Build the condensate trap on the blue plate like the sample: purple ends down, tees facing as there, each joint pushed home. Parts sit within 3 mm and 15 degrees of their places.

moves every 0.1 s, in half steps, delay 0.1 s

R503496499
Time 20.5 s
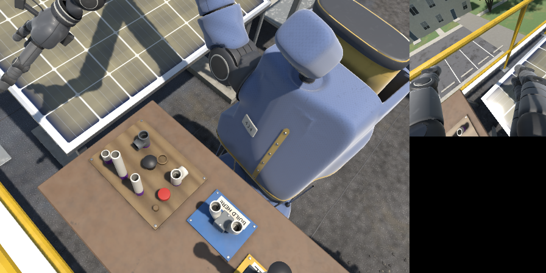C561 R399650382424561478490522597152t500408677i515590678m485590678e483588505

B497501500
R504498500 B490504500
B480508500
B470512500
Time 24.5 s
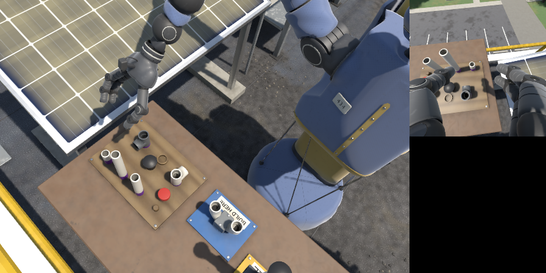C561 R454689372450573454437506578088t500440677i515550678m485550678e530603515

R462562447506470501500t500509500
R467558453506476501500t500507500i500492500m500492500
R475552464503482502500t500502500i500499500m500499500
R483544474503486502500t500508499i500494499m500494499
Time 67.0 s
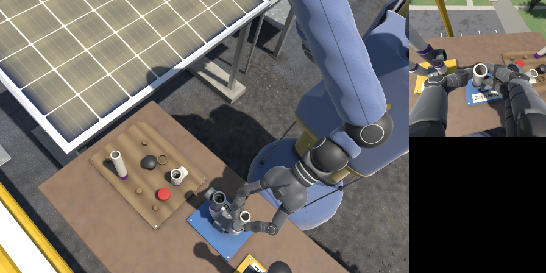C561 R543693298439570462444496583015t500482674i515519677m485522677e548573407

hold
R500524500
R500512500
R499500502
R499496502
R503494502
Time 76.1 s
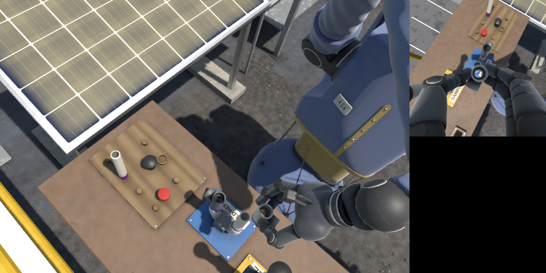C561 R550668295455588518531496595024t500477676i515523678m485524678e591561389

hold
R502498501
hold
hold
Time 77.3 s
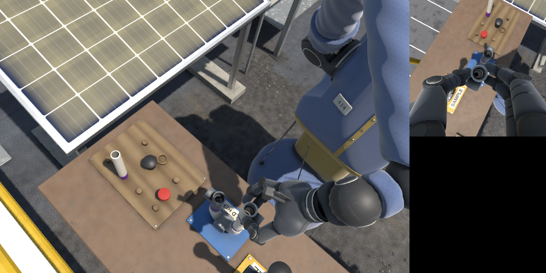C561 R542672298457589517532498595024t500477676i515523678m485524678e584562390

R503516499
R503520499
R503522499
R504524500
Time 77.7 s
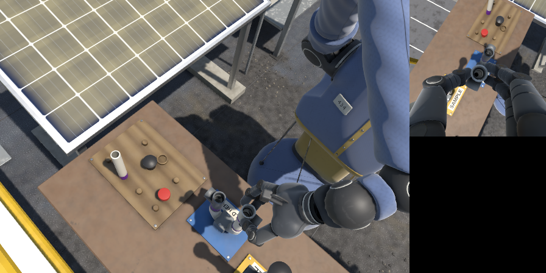C561 R542676298457589517532497595024t500477676i515523678m485524678e582563389

R504524500
R503530499t500527488i500478492m500475490e488512488
R501530498t500531485i500475491m500475490e490512489
R503526499501500498500t500534483i500473490m500473490e489510491
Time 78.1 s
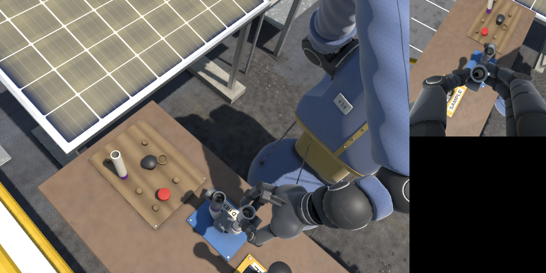C561 R542678298456588517533498594023t500477676i515522677m485523677e581564388

hold
R503526499t500534483
hold
hold
R503512499
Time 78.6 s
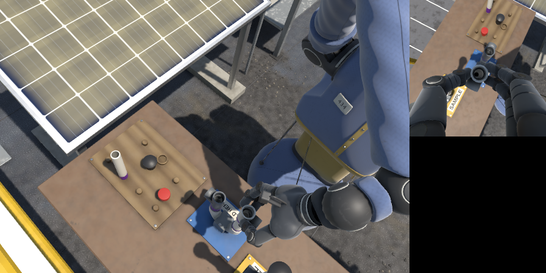C561 R542678298457589517533498594023t500478675i515522677m485523677e581565388

R503500499
R503496499
R504494500
R504494500
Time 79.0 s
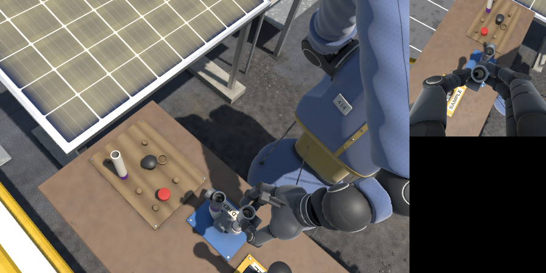C561 R542678298458589518533497594023t500478675i515523677m485524678e582565388

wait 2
Rt500518493i500486495m500485495
R503496499t500501500i500499500m500499500
Rt500499500i500501500m500501500
R503496499t500498500i500502500m500503500
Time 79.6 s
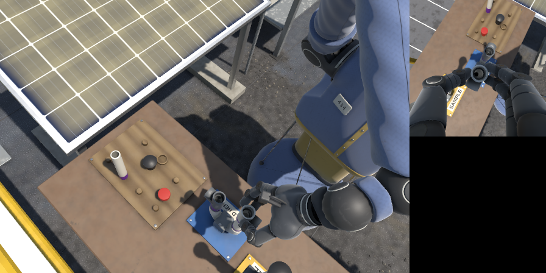C561 R542678298457589518533497594026t500476676i515524678m485525678e581564389

R505488499t500497500i500503500m500503500
R510476499t500492500i500508500m500508500
R509462501501498503500t500483500i500518500m500516500
R502458504501496503500t500477500i500522500m500521500
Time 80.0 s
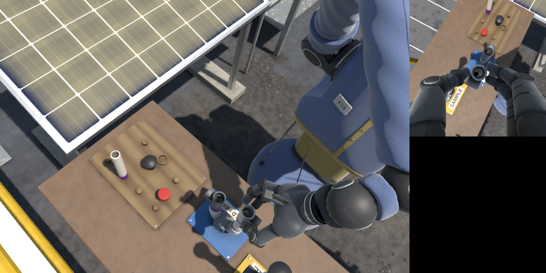C561 R543674297457589517533497595037t500470676i515529678m485530678e583563389

R476480521502490508500i500517500m500516500
R447508538504484514500e490492529
R431530545503478518500e477492535
R429540549502472520500i500501500e442502543
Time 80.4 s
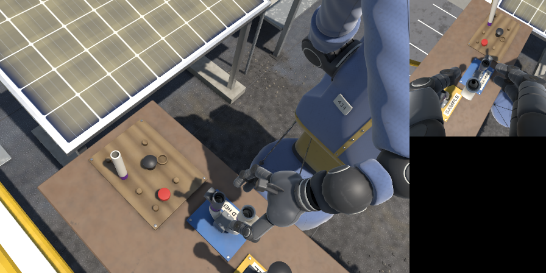C561 R534672303449585514524498597076t500450676i515548678m485548678e584561394

R430544547501468517500e415512554
R430544547501466514500e418512561
R430544547498466508500e422510573
R434544545497464501500
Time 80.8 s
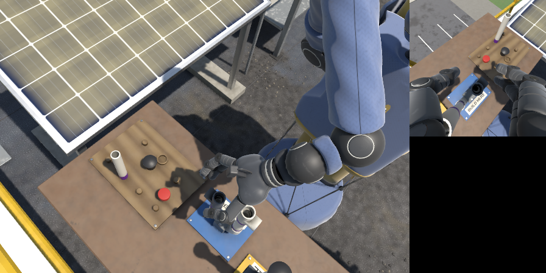C561 R518682313438578501500498600077t500450676i515549678m485549678e570562406

R436546541500464493500
R438550538501466487500
R444554532504470481500e405544586
R449556528506472478500e408552573
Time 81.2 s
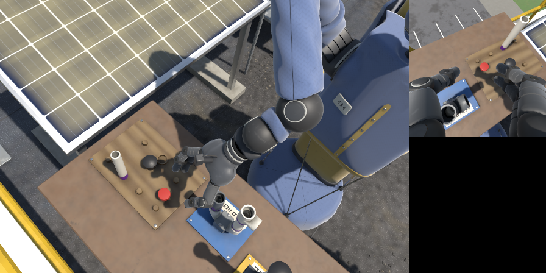C561 R503694322445583486474499596077t500450676i515549678m485549678e550567426

R458556519506474478500e393572562
R466558515505478480500e382592554
R474558508506484482500e390600537
R484552504505488487500e408596522
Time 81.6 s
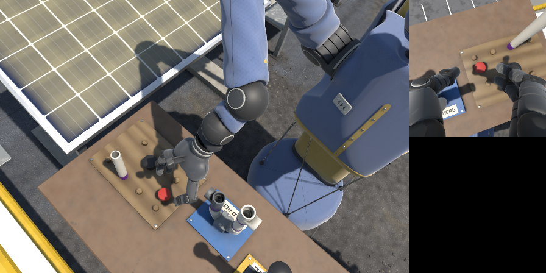C561 R495707326463591482457500590077t500450676i515549678m485549678e528581440

R493540500505490491500e436572511
R498526499503494495500e459548503
R501510498e478526501
hold
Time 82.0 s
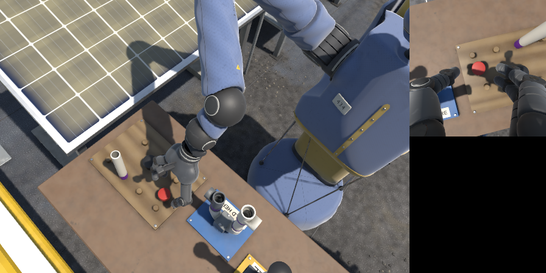C561 R492716326470594483451500587077t500450676i515549678m485549678e514596443

hold
hold
R498512499501492498500t500504500i500496500m500496500e475532506
R497528498501484498500t500512500i500488500m500488500e458556512
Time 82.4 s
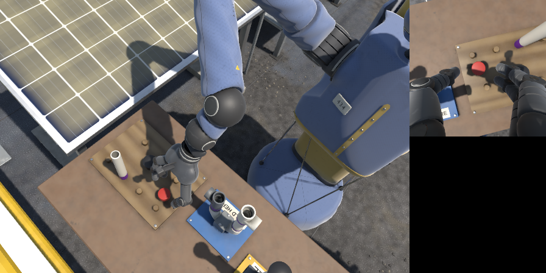C561 R492716326470594483451500587077t500450676i515549678m485549678e513597443

R492538498501488498500t500512500i500488500m500488500e464550506
R493534496500494500500t500512500i500488500m500488500e477532496
R499524495t500512500i500488500m500488500
R500516496t500512500i500488500m500488500
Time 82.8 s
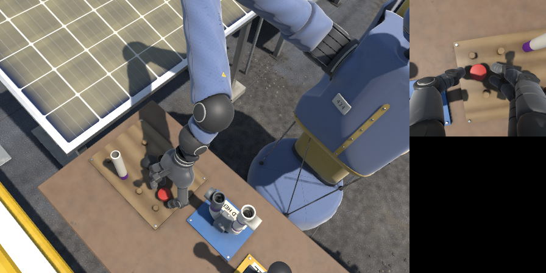C561 R491724325472594481444500583051t500463676i515536678m485536678e507606443

R499508497t500512500i500488500m500488500
Rt500512500i500487500m500487500
Rt500503499i500498499m500497499
Rt500515494i500490496m500488495
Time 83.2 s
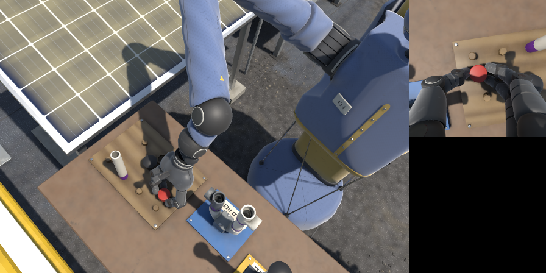C561 R490726325472594481444500583029t500473678i515524679m485526679e506607442

Rt500528486i500481491m500478490
hold
Rt500525490i500482494m500479493
Rt500524491
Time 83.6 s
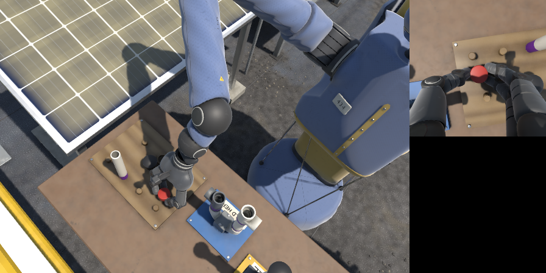C561 R490726325472594481444500583026t500476675i515524677m485526678e506607442

R504494500i500481494
R504482500m500478492
R502468501
R503450499502498501500
